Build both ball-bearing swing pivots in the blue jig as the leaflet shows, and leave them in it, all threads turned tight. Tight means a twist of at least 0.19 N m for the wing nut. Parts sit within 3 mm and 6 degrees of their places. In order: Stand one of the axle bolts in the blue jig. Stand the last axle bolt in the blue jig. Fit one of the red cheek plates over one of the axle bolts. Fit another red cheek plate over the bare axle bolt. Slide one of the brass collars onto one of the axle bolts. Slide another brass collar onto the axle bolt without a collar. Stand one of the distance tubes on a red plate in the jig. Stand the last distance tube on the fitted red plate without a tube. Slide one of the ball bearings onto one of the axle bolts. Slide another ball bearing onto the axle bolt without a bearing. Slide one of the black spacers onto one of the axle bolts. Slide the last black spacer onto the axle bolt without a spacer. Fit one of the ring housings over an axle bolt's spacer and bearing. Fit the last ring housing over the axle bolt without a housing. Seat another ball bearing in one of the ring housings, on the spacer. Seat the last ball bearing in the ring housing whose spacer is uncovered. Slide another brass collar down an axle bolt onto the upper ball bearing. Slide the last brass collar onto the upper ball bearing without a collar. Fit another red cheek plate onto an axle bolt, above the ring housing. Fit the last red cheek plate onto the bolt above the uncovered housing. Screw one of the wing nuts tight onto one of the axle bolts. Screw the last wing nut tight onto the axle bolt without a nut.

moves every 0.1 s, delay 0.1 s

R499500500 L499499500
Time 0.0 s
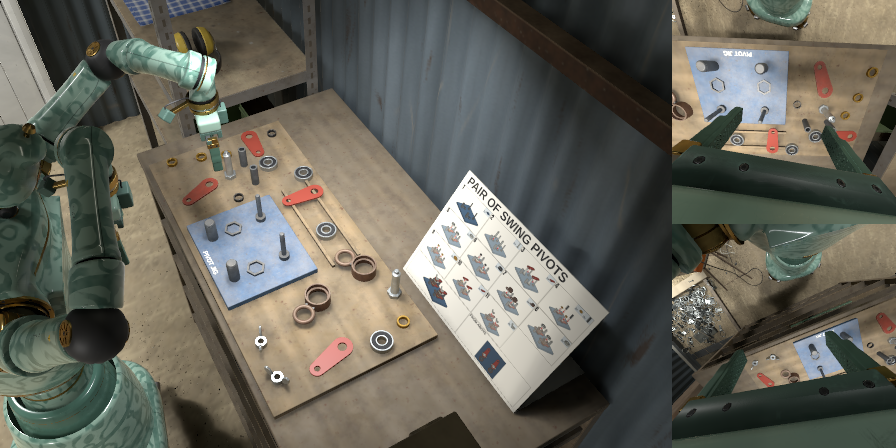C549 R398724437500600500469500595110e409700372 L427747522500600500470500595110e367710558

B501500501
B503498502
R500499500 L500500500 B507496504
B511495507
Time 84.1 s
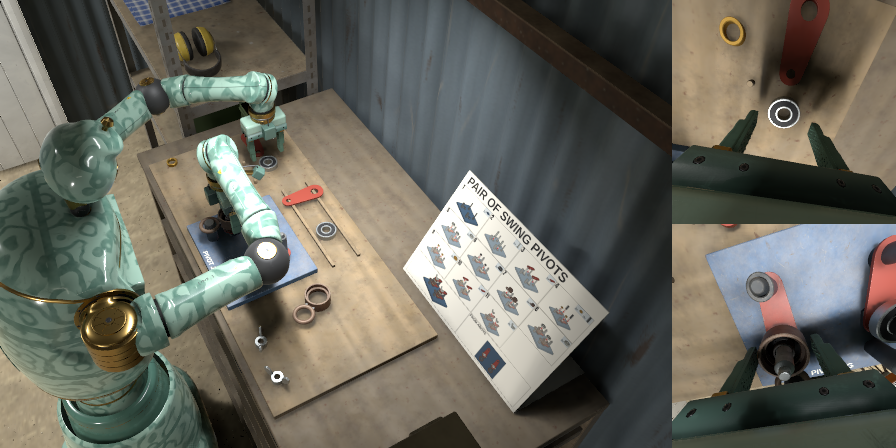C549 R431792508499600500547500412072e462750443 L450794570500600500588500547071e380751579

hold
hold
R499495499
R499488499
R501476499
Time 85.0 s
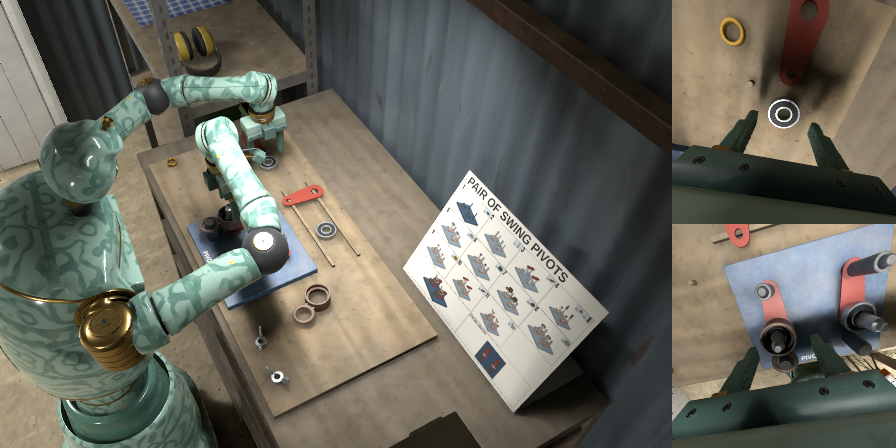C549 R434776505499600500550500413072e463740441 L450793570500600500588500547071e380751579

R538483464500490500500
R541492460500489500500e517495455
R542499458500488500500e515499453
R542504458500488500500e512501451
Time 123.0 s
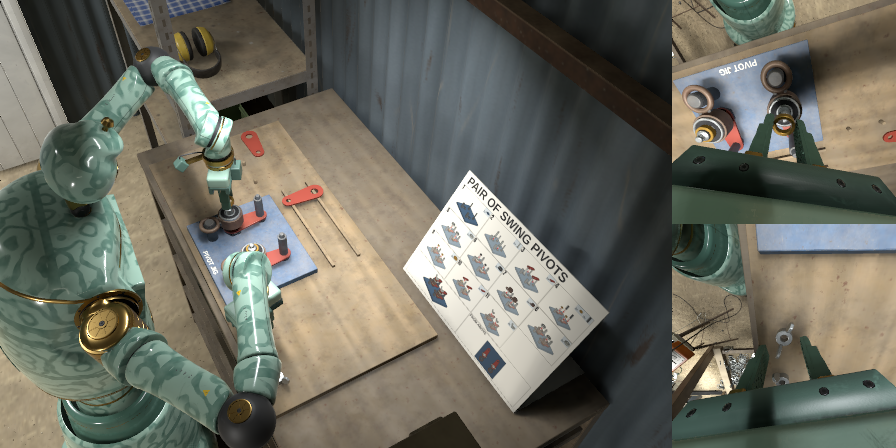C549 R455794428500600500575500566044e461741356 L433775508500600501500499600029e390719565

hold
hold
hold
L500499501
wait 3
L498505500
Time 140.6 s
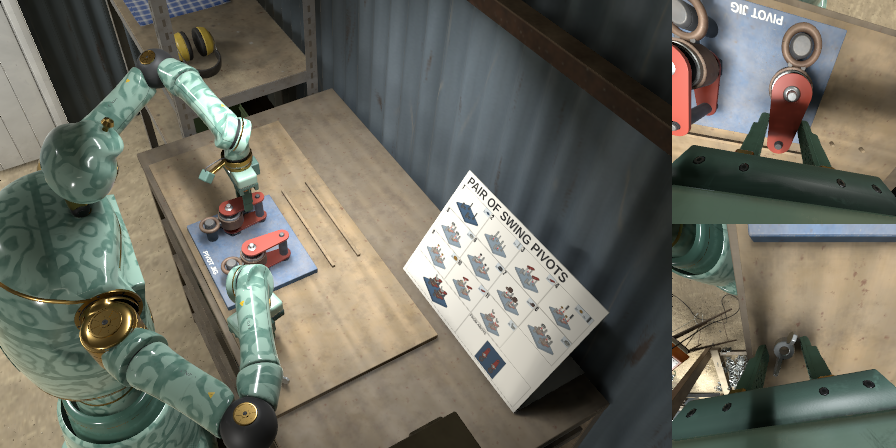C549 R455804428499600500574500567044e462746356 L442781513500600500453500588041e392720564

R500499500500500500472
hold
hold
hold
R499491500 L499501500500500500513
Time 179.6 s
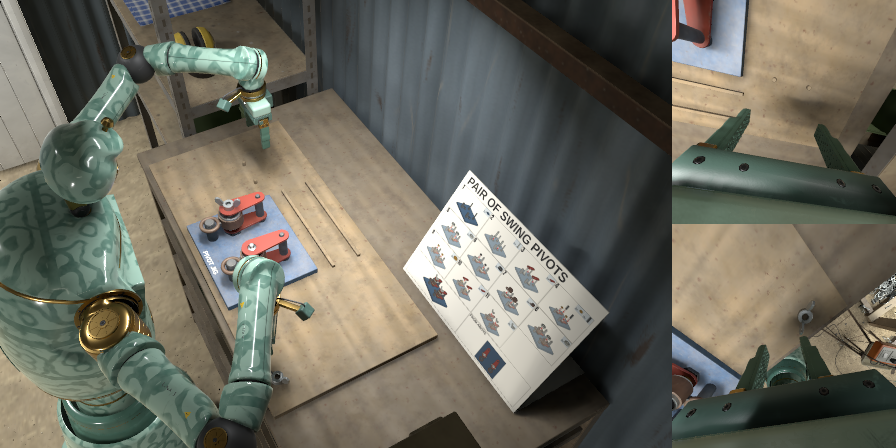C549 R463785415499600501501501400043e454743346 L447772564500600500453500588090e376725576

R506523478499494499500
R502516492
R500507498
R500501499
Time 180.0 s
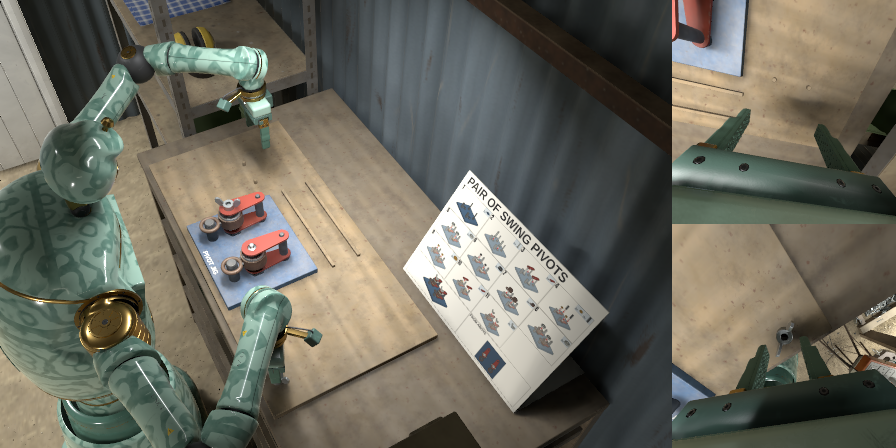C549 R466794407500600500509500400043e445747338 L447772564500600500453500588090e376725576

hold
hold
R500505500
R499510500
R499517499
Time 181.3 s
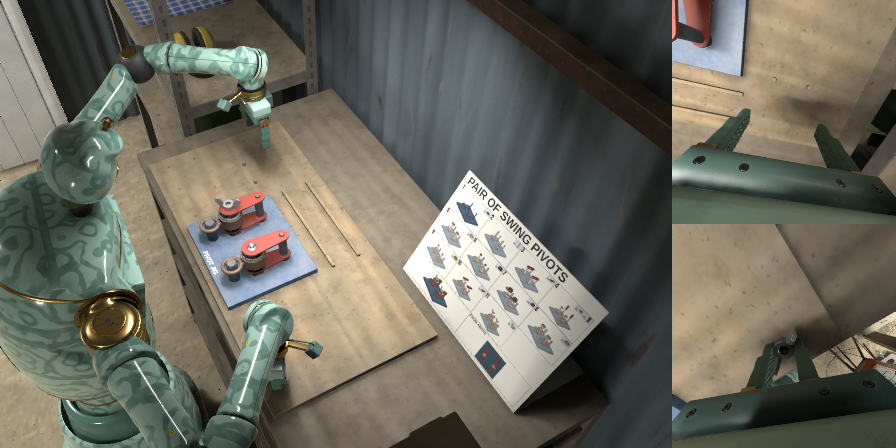C549 R466804407500600501509501400025e444749337 L447772564500600500453500588090e376725576

R499498500500499500500
R499492502500497500500
R498484506500493500500
R496478516500480500500
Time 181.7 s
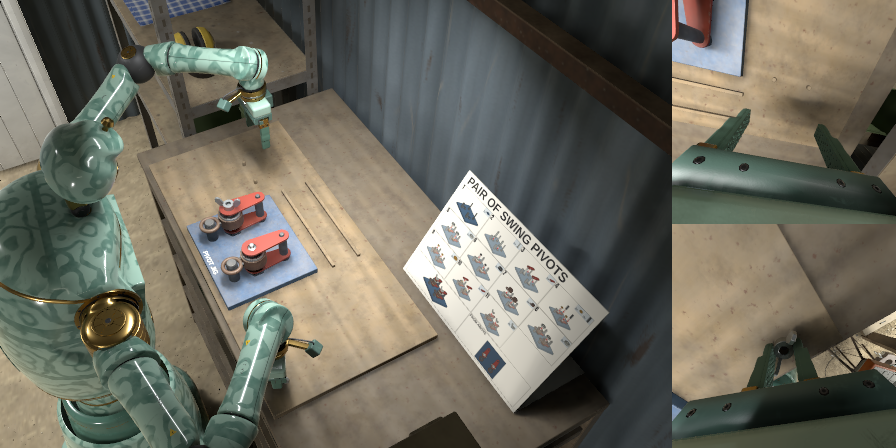C549 R466802407500600501511501401025e444749337 L447772564500600500453500588090e376725576

R494475527500466500500
R492478533500458500500
R491482535500455500500
R491484535500454500500e526485531
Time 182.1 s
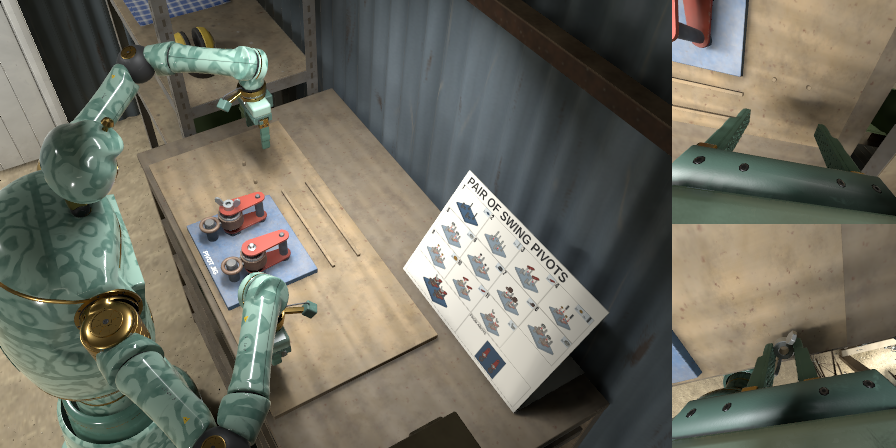C549 R463793417500600500552500415025e453746345 L447772564500600501453500588090e376725576

R492484535500455500500
R491484536501455501500
R491484536501454501500
R491484535501454500500
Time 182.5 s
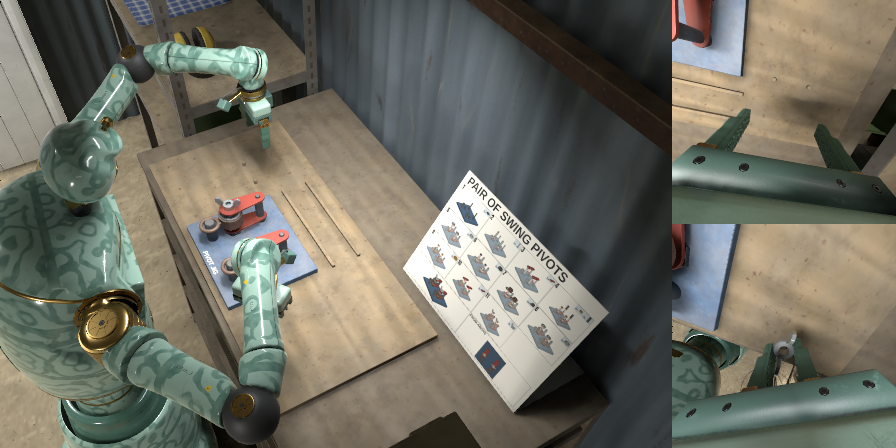C549 R459786432500600500594500467025e464740360 L447772564500600501453500588090e376725576

R491484535500454500500
R491484535500455500500
R492484535501455500500
R492484535501454500500
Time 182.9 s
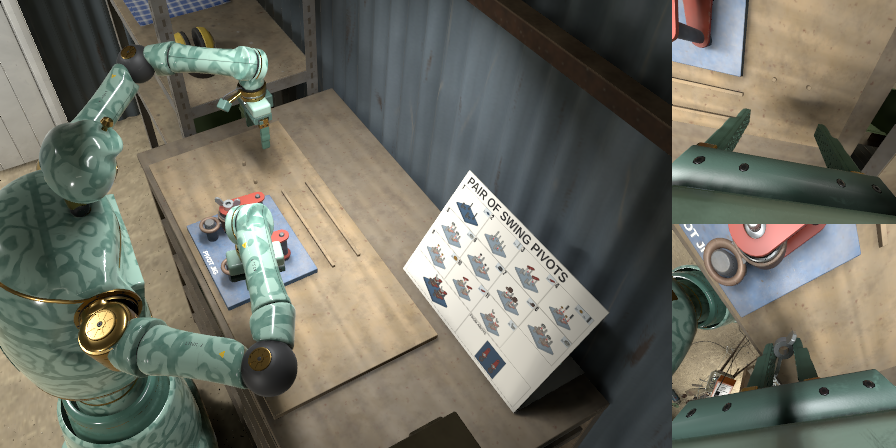C549 R456780448500600499594501534025e470732377 L447772564500600501453500588090e376725576

R491484535501454500500
R491484535500455500500
R492486535500455500500
R492492535501455500500
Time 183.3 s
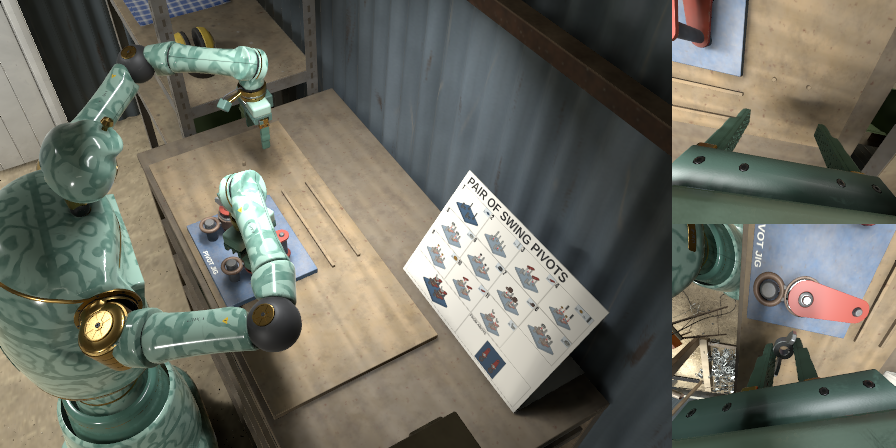C549 R452773463500600499551501586025e471725393 L447772564500600501453500588090e376725576

R492499532501458501500
R494507521501471500500
R496512510500486500500
R498509503500495500500
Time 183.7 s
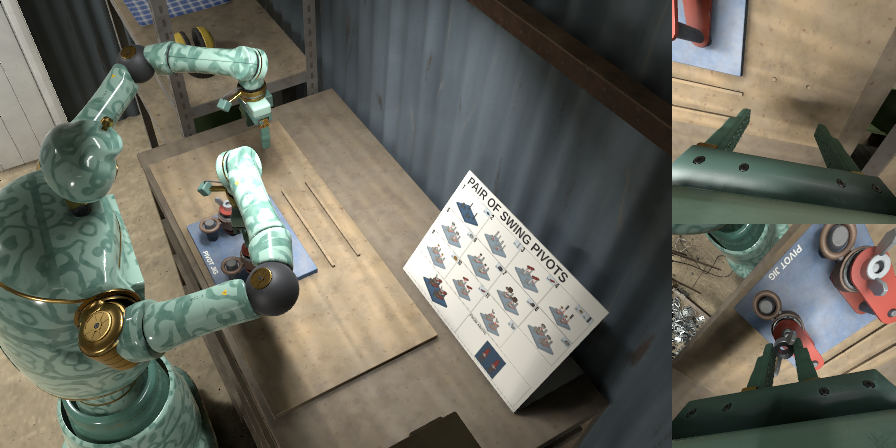C549 R449772476500600500496500600025e470721406 L447772564500600500453500588090e376725576

R500503500
hold
hold
R500503500
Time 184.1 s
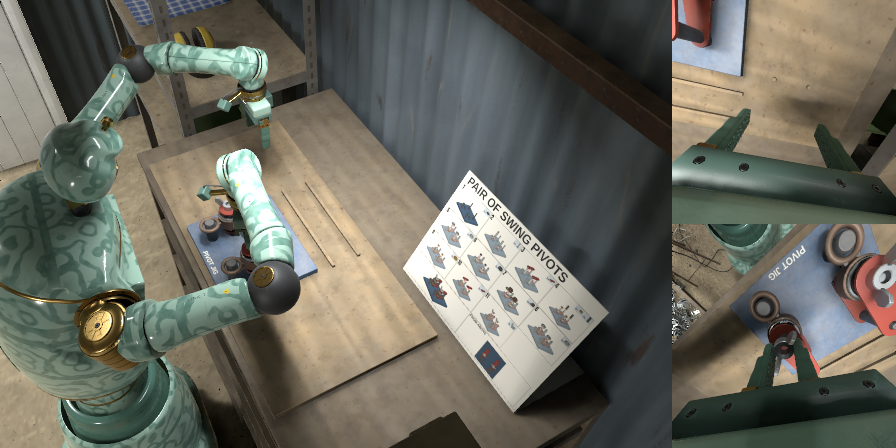C549 R448775477500600500492500600025e470723407 L447772564500600500453500588090e376725576

R500506500
R500507500
R500505500
hold
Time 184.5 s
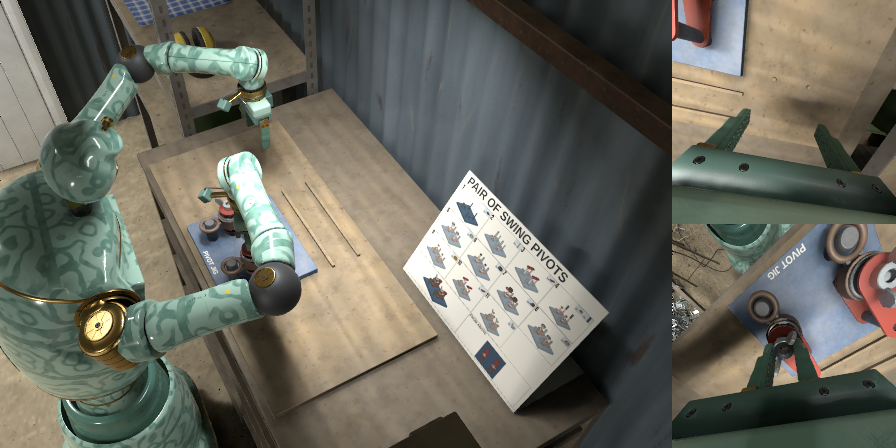C549 R449777477500600500492500600025e471724407 L447772564500600500453500588090e376725576

R500502499500502500500
R500502499500514500500
R500502499500529500500
R500502500500542500500
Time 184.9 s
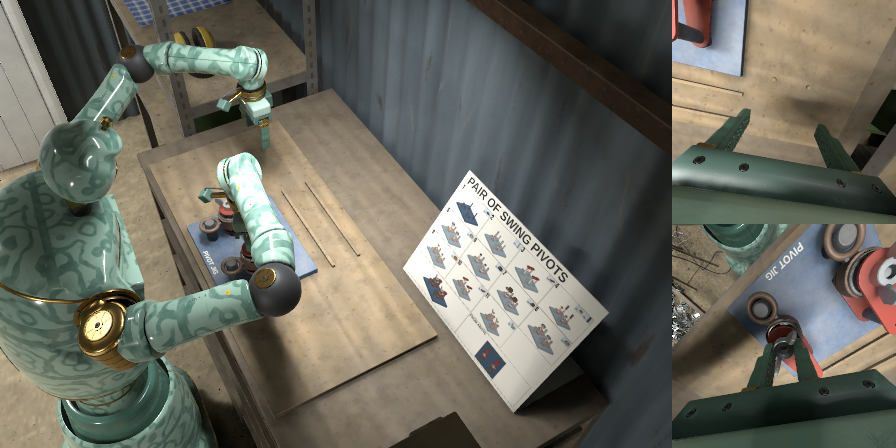C549 R449777477500600500500500600025e471724407 L447772564500600500453500588090e376725576

R500502500500552500500
R500502500500556500500
R500502500500557500500
R500502500500558500500e504514501
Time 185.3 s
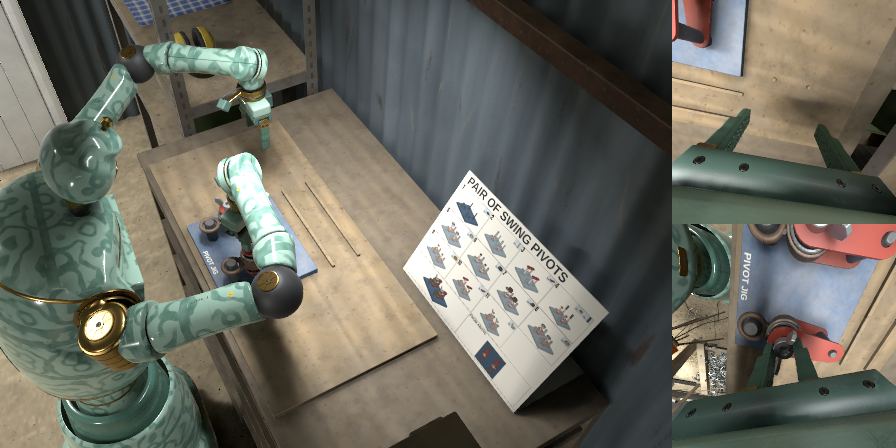C549 R449777477499600500565501576025e472727408 L447772564500600500453500588090e376725576

R500502500500558500500
R500502500500557500500
R500502500500557499500
R500501500500557499500
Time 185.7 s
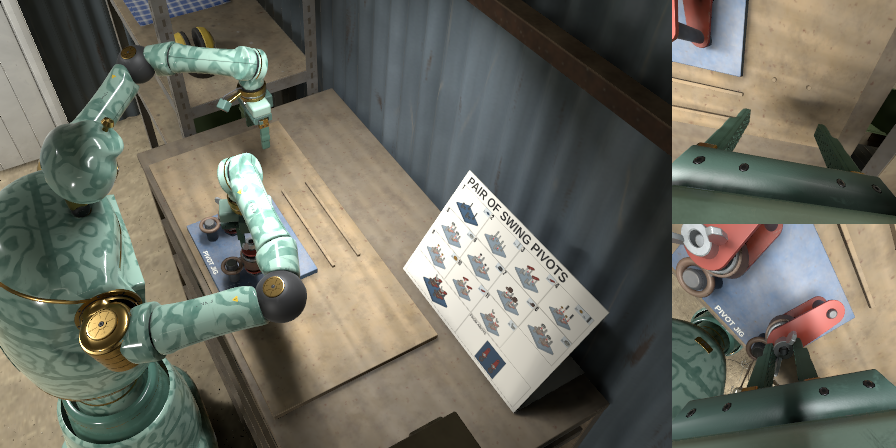C549 R449777477499600500600501502025e473732409 L447772564500600500453500588090e376725576

R500501500500557500500
R500501500500557500500e502515504
R500501500500558499500
R500501500500557500500
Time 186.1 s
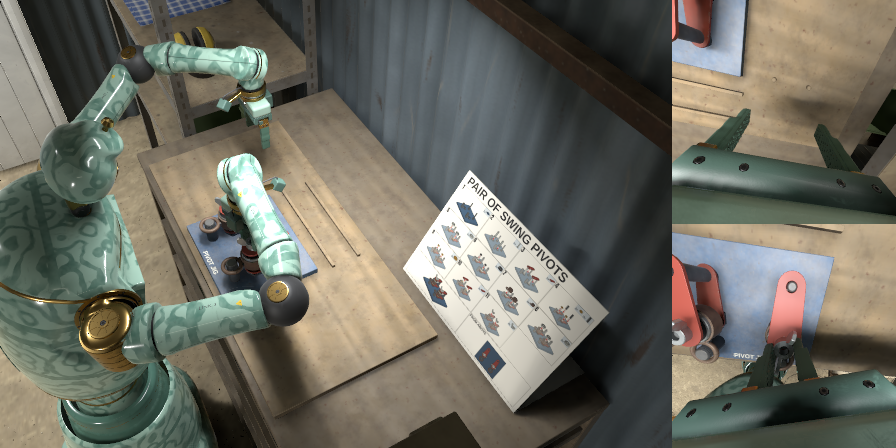C549 R448777477499600500568501427025e474736410 L447772564500600500453500588090e376725576

R501501499500557500500
R500501499500557500500
R500501500500557500500
R500501500499557500500
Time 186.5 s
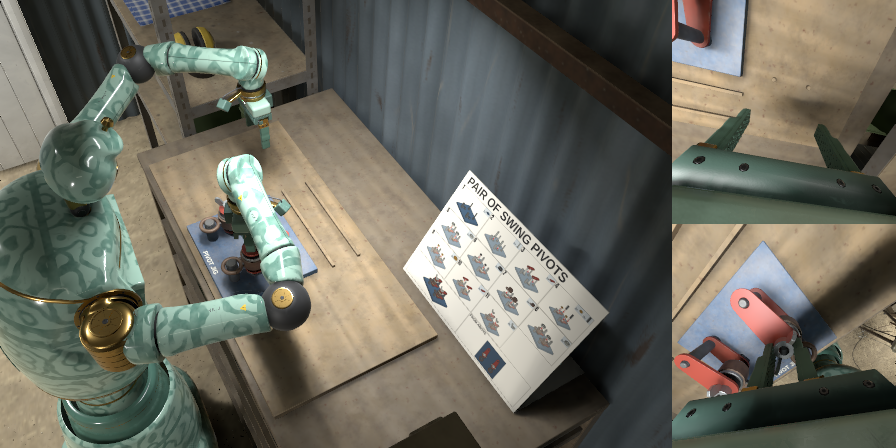C549 R448778477499600501491501400025e474742411 L447772564500600500453500588090e376725576

R500500499500558500500
R500500499500557500500e500504501
R500499499500555500500e500498500
R500498499500547500500
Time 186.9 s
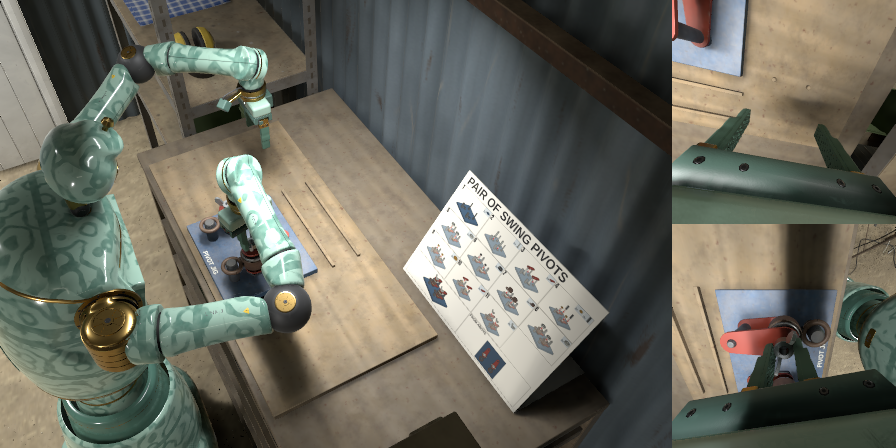C549 R449778477500600500419500441025e474746412 L447772564500600500453500588090e376725576

R500498499500537500500e500501501
R500498500500521500500
hold
hold
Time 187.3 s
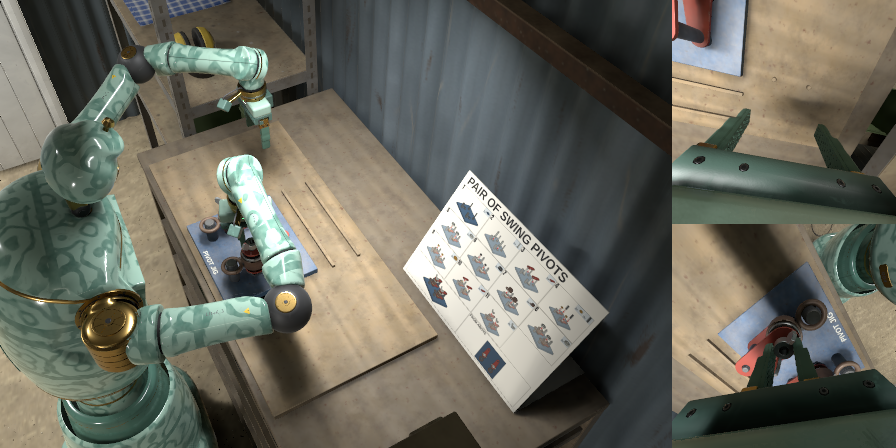C549 R449778477499600500400499491025e474746412 L447772564500600500453500588090e376725576

R500498499500500500540
R500498499500500500540
R500498499500500500540
R499499500500500500514
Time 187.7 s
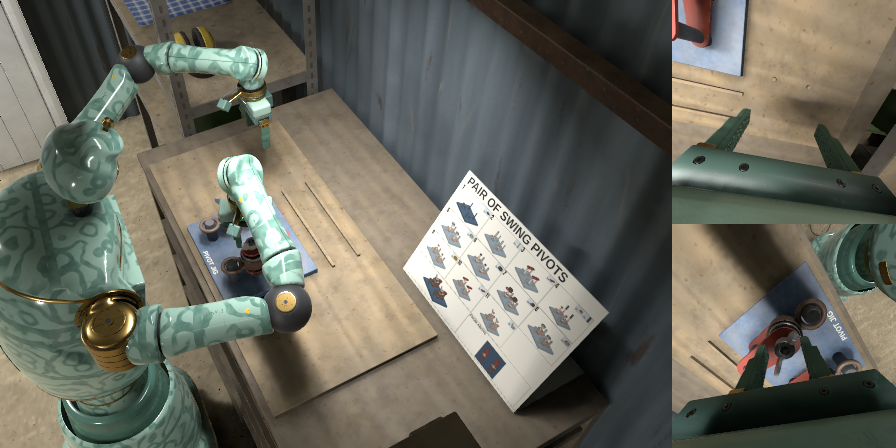C549 R449777477499600500400499492060e474746412 L447772564500600500453500588090e376725576

hold
hold
R500500499500498500500
R500500499500487500500
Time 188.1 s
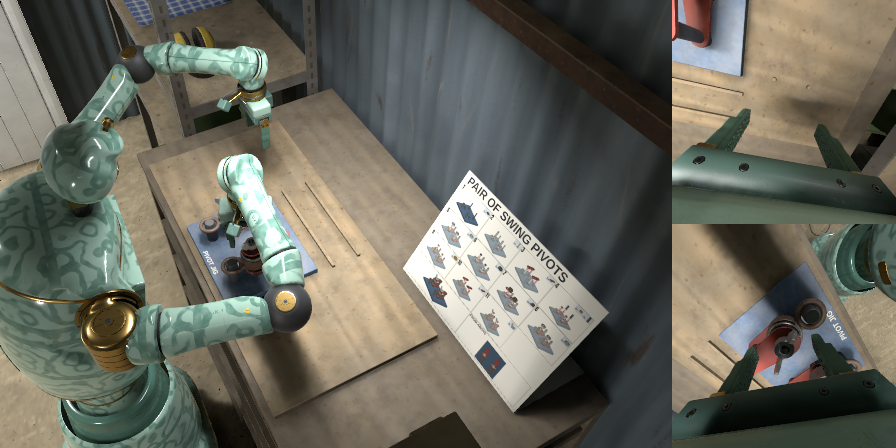C549 R449777477499600500400499492074e474746413 L447772564500600500453500588090e376725576

R499500500500474499500
R499500500500461499500
R499499500500451500500
R500499499500447500500
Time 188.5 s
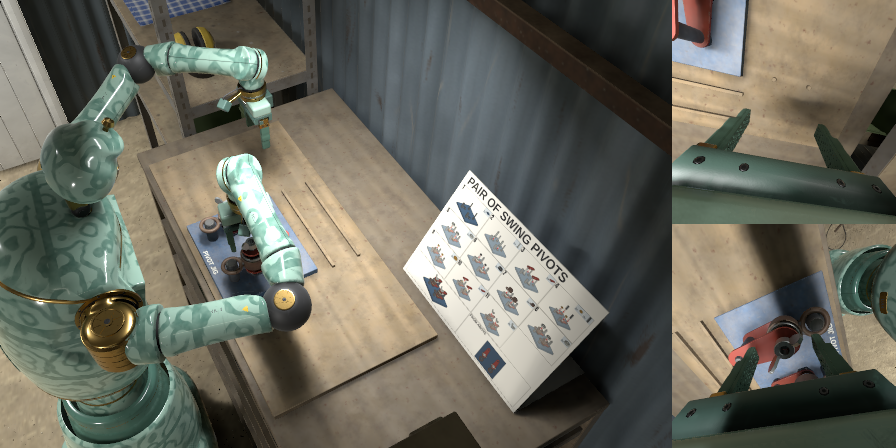C549 R449777477500600500409500458074e474743412 L447772564500600500453500588090e376725576

R500499499500447500500
R499500499500447500500
R499500500500447500500
R499499500500447500500
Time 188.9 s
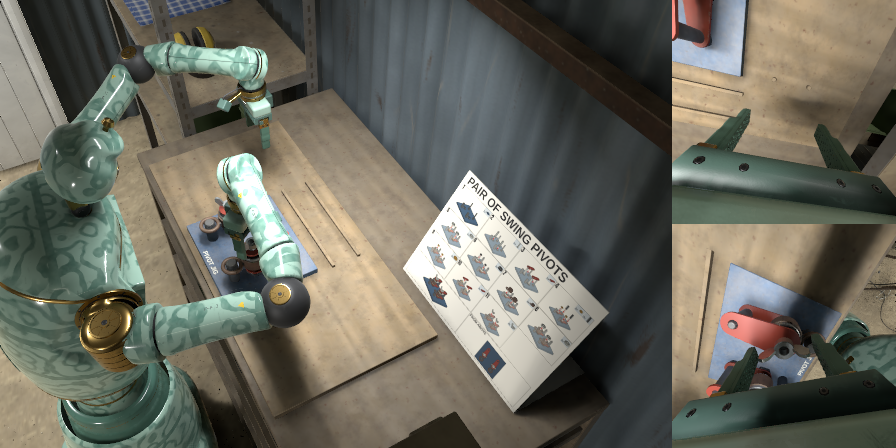C549 R449777477500600500466500406074e474737410 L447772564500600500453500588090e376725576

R500499500500447500500e499493497
R500500500500447500500
R500500500500447500500
R499499499500446500500
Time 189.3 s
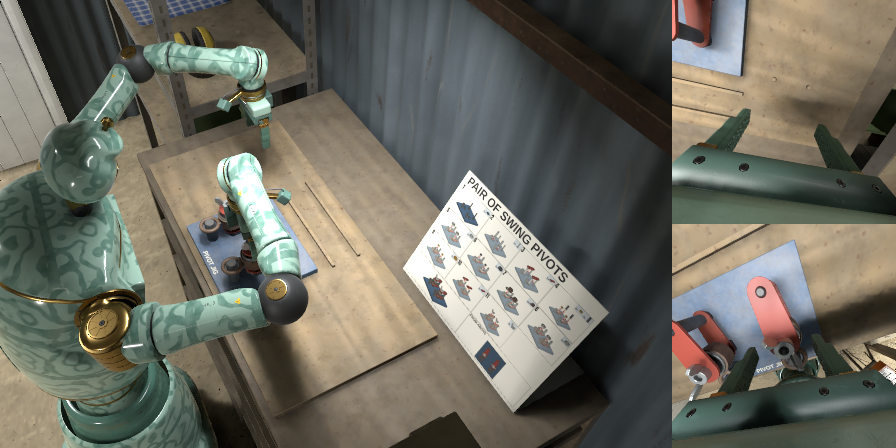C549 R449777477500600500544500410074e473733409 L447771564500600500453500588090e376725576

R499499499500446500500
R500499500500447500500
R500500500500447500500
R499500500500446501500
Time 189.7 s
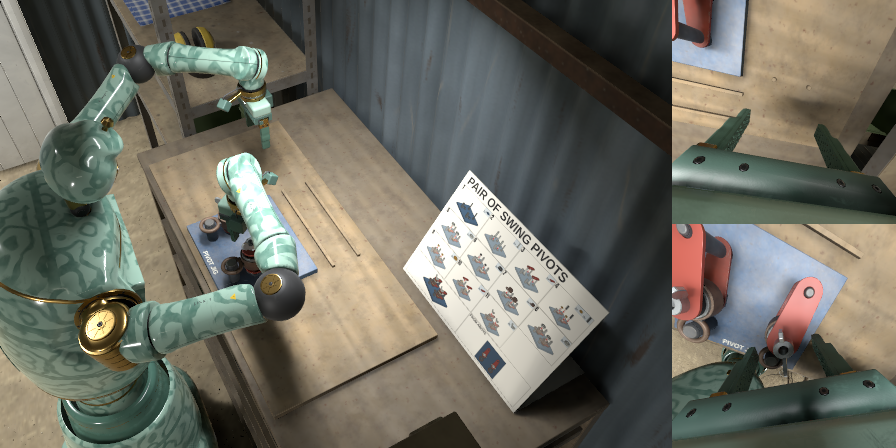C549 R449777477500600500595500469074e472728408 L447772564500600500453500588090e376725576

R499499499500447501500
R500499499501447500500
R500500500500447500500
R500500500500447500500
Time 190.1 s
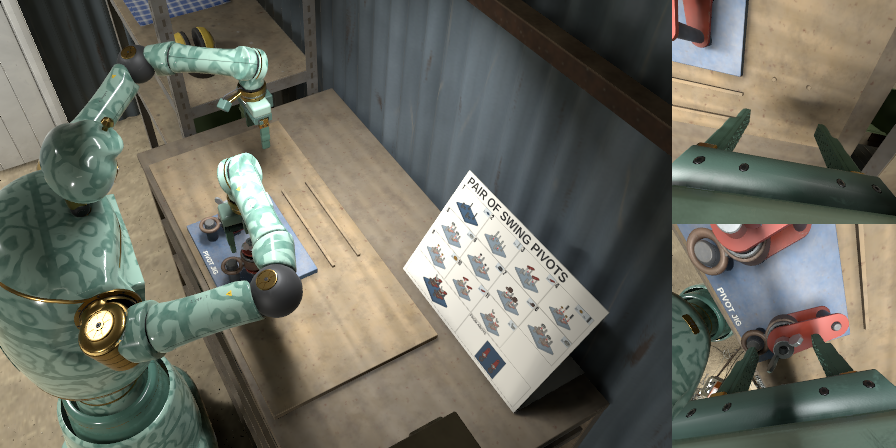C549 R449778477500600500589500546074e471725407 L447772564500600500453500588090e376725576

R499499500500446500500
R499499499500446500500
R499500500500447500500
R500500500500447500500e500499499
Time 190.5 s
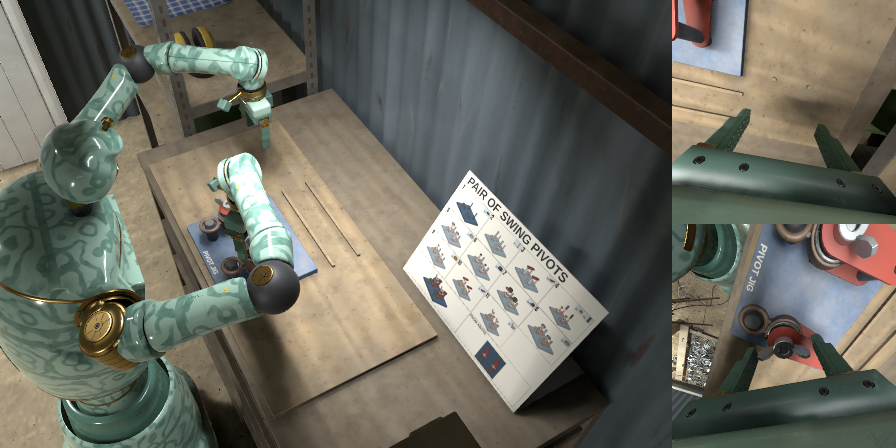C549 R449778477500600500528500596074e470722407 L447772564500600500453500588090e376725576

R500499500500447500500
R499500499500447500500
R499500499500448500500
R499499500500456500500
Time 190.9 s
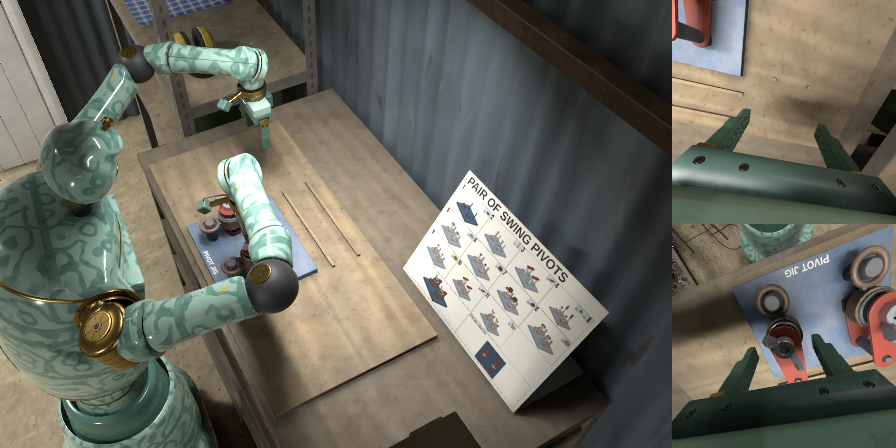C549 R449778477500600500451500587074e470720407 L447772564500600500453500588090e376725576

R500499500500467500500
R500500500500481500500
R500500500500493500460
R499499500500499500460
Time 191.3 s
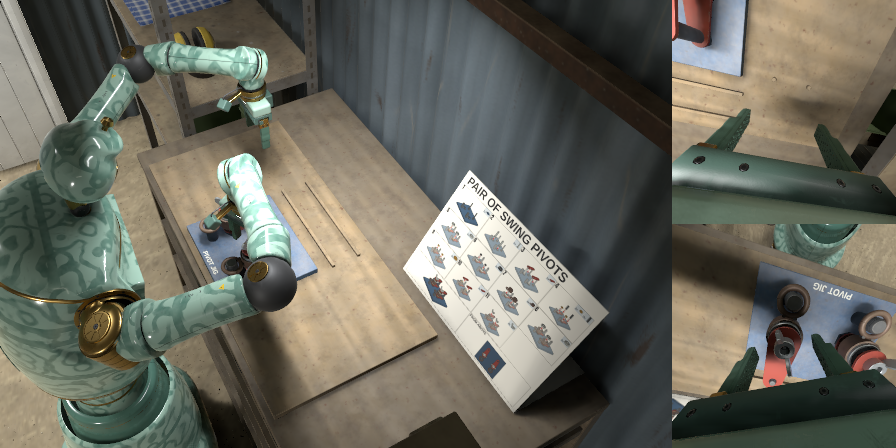C549 R449778477500600500415499553074e469719407 L447772564500600500453500588090e376725576

R499499499500501500460
R499499499500501500466
hold
hold
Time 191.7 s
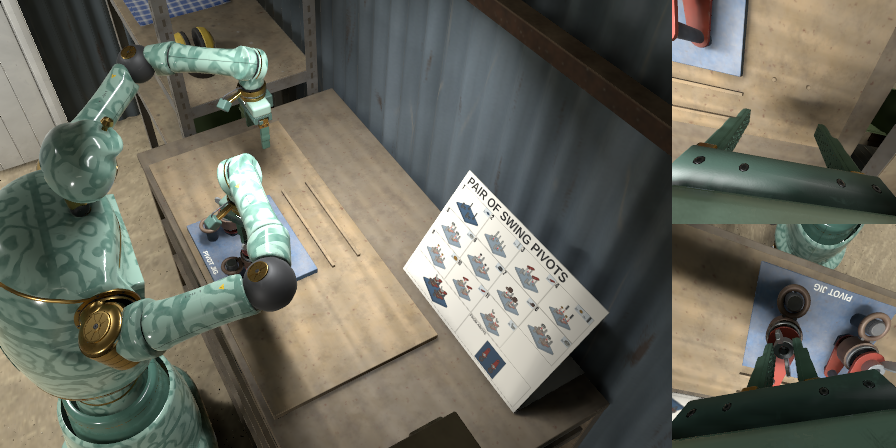C549 R449778477500600500415499552025e469719407 L447772564500600500453500588090e376725576

R500500499500502500500
R500500499500514500500
R500500499500528500500
R500500499500541500500
R500500500500550500500
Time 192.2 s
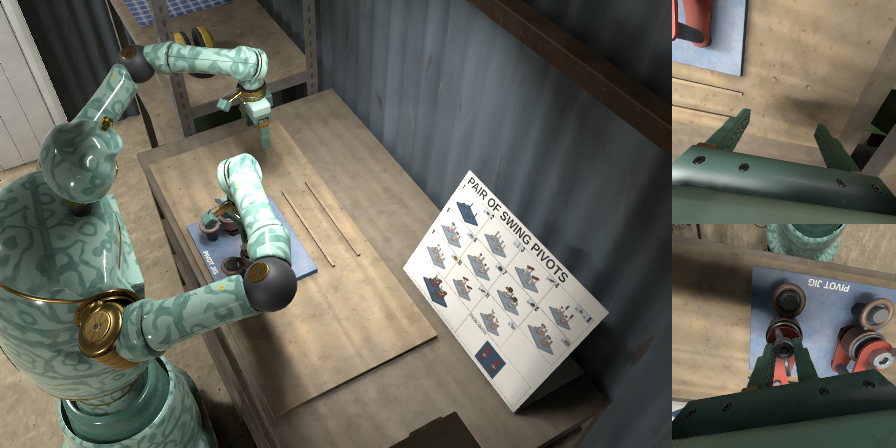C549 R449778477500600500428499569025e469720407 L447772564500600500453500588090e376725576

R499500500500555500500
R499500499500555500500
R500500499500555500500
R500500499500556500500
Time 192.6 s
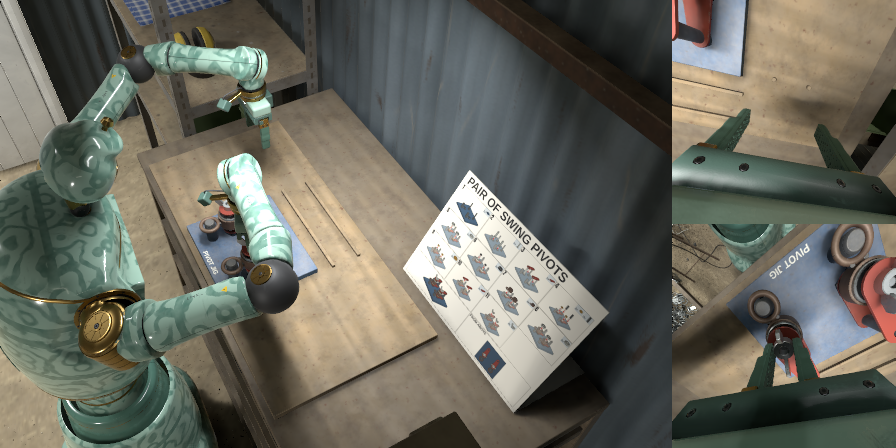C549 R449778477500600500497500600025e470722407 L447772564500600500453500588090e376725576

R500500500500556500500
R499500500500555500500
R499500500500555500500
R500500500500555500500
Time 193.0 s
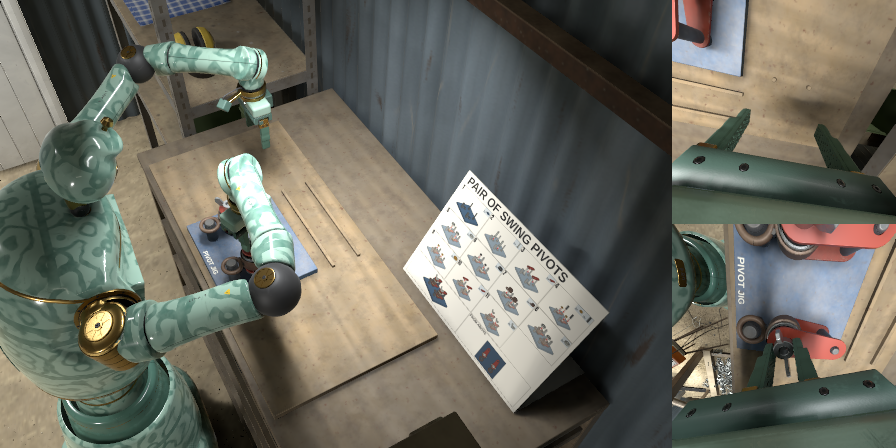C549 R449778477500600500572500570025e471724407 L447772564500600500453500588090e376725576

R500500500500555500500
R500500500500556500500
R500500500500556500500e503512503
R500500500500556500500
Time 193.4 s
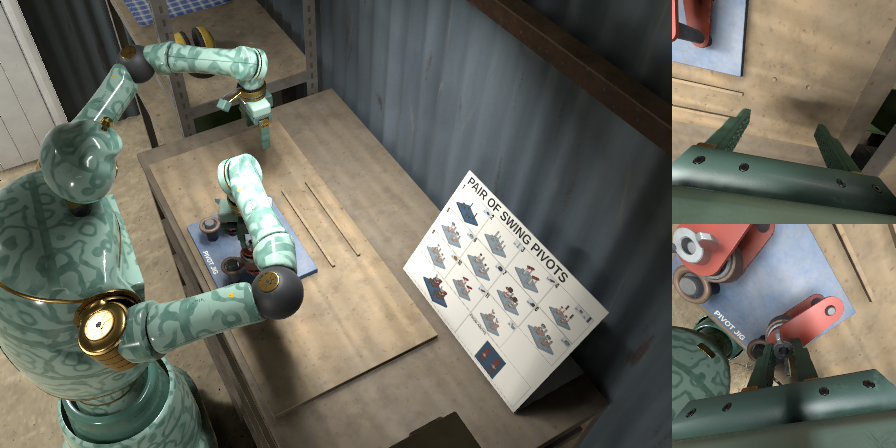C549 R449778477499600500600501495025e472727408 L447772564500600500453500588090e376725576

R500500500500556500500
R500500500500555500500
R500500500500555499500
R500500500500555499500
